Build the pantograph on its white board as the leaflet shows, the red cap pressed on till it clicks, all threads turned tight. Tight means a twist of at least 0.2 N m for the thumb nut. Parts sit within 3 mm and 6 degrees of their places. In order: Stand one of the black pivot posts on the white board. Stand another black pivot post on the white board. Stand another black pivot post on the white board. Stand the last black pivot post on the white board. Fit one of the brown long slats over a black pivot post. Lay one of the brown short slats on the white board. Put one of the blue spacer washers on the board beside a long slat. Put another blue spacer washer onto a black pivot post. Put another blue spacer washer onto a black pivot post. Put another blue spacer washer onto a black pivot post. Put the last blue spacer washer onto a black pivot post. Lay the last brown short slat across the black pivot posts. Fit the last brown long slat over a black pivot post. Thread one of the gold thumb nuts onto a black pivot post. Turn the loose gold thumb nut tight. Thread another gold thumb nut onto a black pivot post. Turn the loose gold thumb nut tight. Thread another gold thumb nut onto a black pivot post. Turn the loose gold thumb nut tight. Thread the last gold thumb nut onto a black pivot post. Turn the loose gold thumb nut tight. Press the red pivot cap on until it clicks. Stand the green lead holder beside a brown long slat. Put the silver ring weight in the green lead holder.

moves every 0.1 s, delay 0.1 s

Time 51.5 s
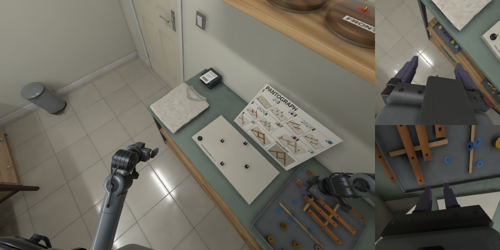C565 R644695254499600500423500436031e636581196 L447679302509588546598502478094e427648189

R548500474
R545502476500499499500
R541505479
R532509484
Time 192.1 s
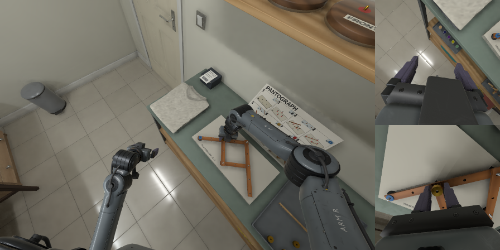C565 R553706324500600500600500491034e580599266 L447680302509588546598502478094e426648189

R500500500501446500500
R500500500500446500500
R499500501500446500500
R500500501500446500500e493483507
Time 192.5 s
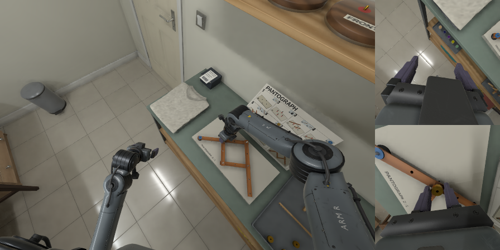C565 R553706324500600500573500568034e579594269 L447680302509588546598502478094e426648189

R500500500500445500500e494487506
R500499500500449500500
R500500499500469500500
R500500500500490500500
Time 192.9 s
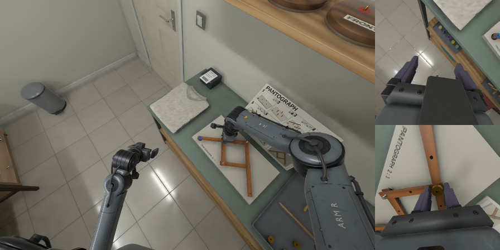C565 R553706324500600500501500600034e577588271 L447680302509588546598502478094e426648189

hold
R500500500500500500466
hold
hold
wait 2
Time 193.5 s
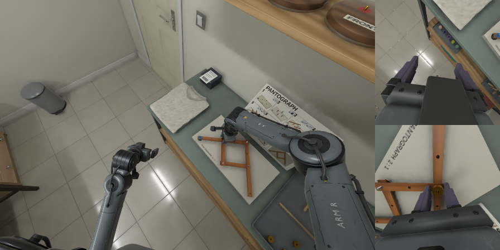C565 R553706324500600500491500600034e577587271 L447680302509588546598502478094e426648189

hold
hold
hold
R500500500500524500500
R500500500500547500500
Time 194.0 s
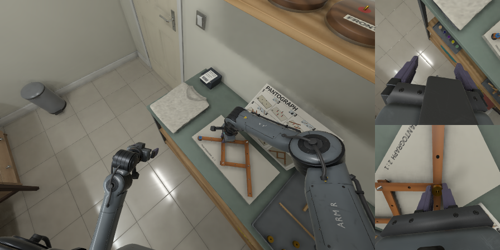C565 R553706324500600500491500600025e577587271 L447680302509588546598502478094e426648189

R500500500500553500500
R500500500500554500500
R500500500500554500500
R500500500500554500500
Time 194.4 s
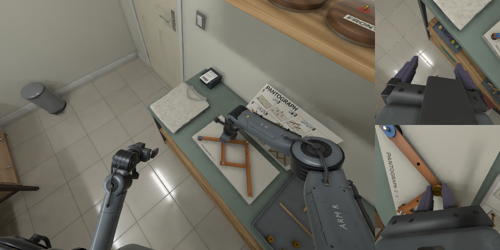C565 R553706324500600500563500578024e579593269 L447680302509588546598502478094e426648189

R500500500500554500500
R500500500500554500500
R500500500500554500500
R500500500500554501500
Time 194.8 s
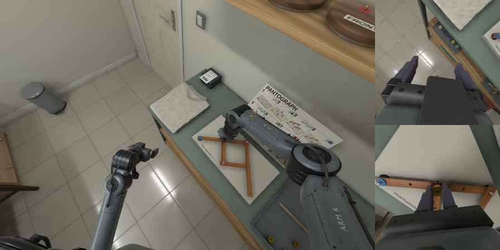C565 R553706324501600500600499506024e580599267 L447680302509588546598502478094e426648189

R500500500500555500500
R500500500500554500500
R500501500500554500500
R500500500500554500500
